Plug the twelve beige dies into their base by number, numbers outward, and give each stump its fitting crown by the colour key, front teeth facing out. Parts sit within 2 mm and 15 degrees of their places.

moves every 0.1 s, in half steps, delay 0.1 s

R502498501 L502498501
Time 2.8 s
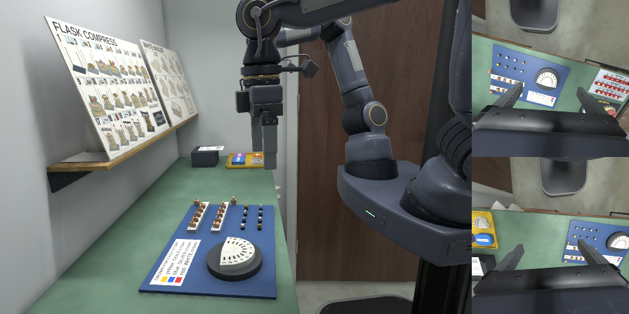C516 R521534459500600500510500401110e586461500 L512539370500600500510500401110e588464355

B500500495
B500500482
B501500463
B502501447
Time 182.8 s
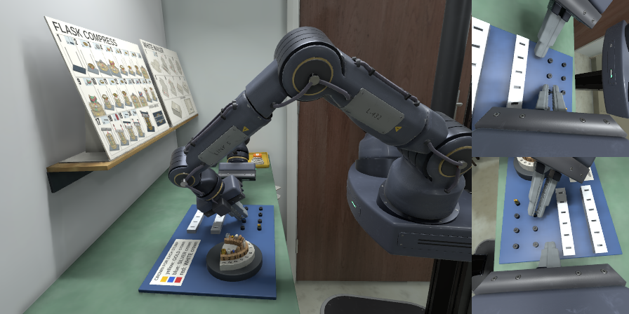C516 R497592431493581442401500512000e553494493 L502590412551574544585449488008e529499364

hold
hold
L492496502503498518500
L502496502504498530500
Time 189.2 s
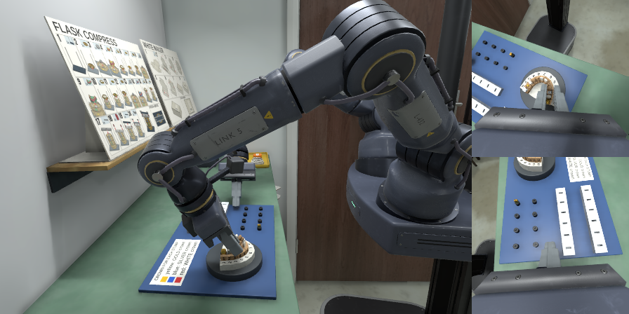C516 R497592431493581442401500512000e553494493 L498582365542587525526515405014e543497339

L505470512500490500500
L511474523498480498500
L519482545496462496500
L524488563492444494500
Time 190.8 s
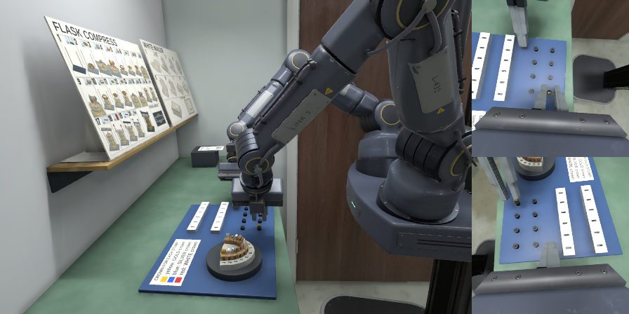C516 R497592431493581442401500512000e553494493 L512587402506587549599500488014e555479346

hold
hold
L500508500500504500500
L500514500500508500500
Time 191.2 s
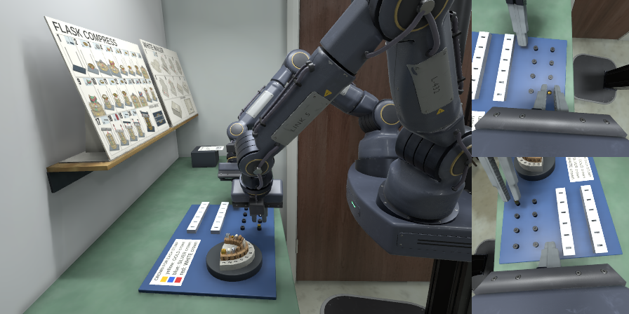C516 R497592431493581442401500512000e553494493 L512588402506587549599500488014e554480346

L500514500
L500510500
hold
hold
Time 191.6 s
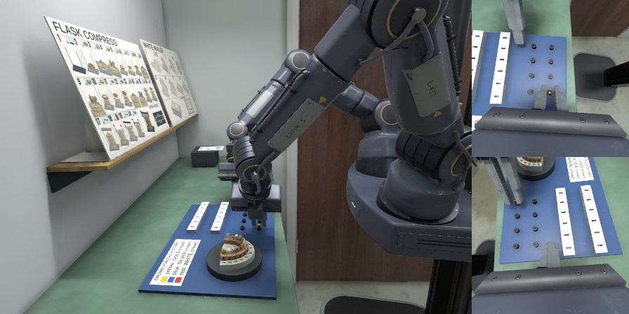C516 R497592431493581442401500512000e553494493 L512590402508587549599500485014e552482345

L500500500500500500487
hold
hold
hold
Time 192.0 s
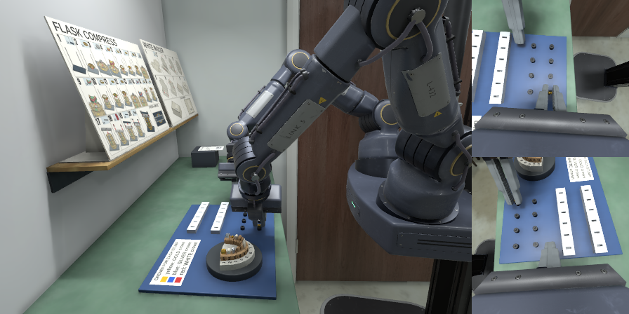C516 R497592431493581442401500512000e553494493 L512590402508587549599500485008e552482345

L500500500500500498500
L496500500499500490500
L492498502497500478500
L486498503494500470500
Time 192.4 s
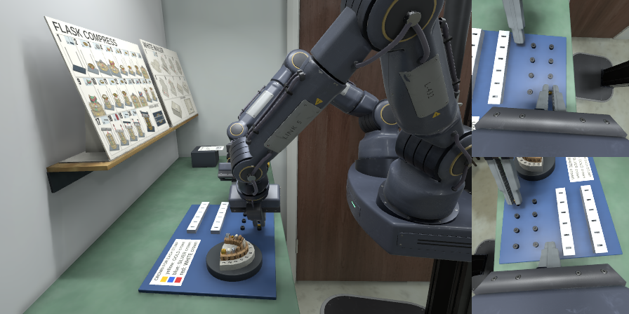C516 R497592431493581442401500512000e553494493 L512590402513586549599494484008e551483346

L484498503494500470500
L482498503496498470500
L480498503496498470500
L480498503494498468500
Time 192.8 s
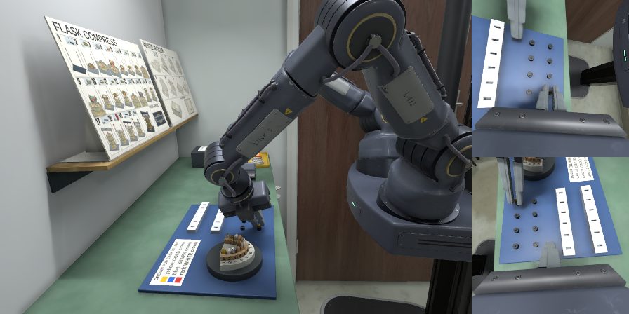C516 R497592431493581442401499512000e553494493 L511590402535582545594469484008e543488350

L482496503495496474500
L490496503500496496500
L498494500503496520500
L506494500506498534500
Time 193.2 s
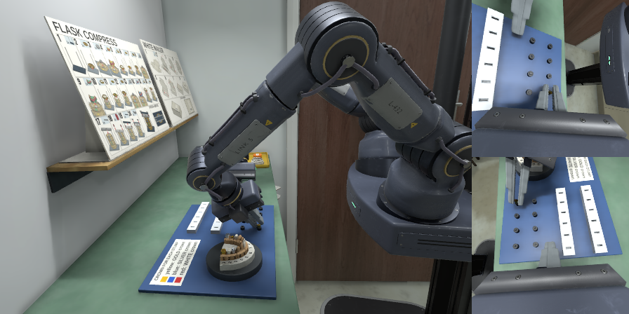C516 R497592431493581442401500512000e553494493 L511590402545578543589457485008e537493354

L514494497506500538500e554458469
L516494497506500538500
L518496497506502534500
L518496499506502534500
